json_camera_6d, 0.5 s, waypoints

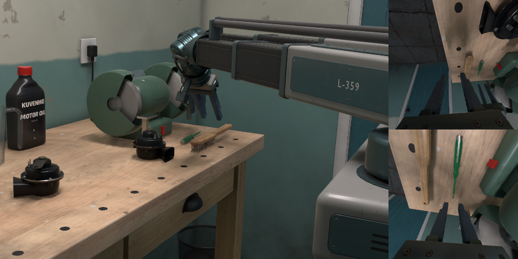R 12 -64 1768, 8 84 54, -94 -11 32, 24. L 45 -40 1491, 25 64 73, -90 -13 42, 34. Camera 1289, 4 -98 -22
{"right": {"position": [0.012, -0.064, 1.768], "rotation": [-0.326, 0.534, -0.780, -0.942, -0.112, 0.317], "gripper": 0.024}, "left": {"position": [0.045, -0.040, 1.491], "rotation": [-0.365, 0.757, -0.541, -0.896, -0.129, 0.424], "gripper": 0.034}}

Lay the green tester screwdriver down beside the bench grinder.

{"right": {"position": [0.013, -0.068, 1.767], "rotation": [-0.326, 0.527, -0.784, -0.942, -0.112, 0.316], "gripper": 0.024}, "left": {"position": [0.046, -0.044, 1.491], "rotation": [-0.368, 0.752, -0.547, -0.896, -0.130, 0.424], "gripper": 0.034}}
